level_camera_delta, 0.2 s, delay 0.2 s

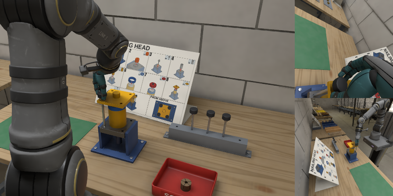R -139 384 744, 1 100 -1, -41 1 91, 31, tips 13 18 104, 20 61 105, 6 61 105. Base. Camera 605, 0 47 88, 100 0 0

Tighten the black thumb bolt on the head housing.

R499499502501389501499t500501500i500500500 B500500500
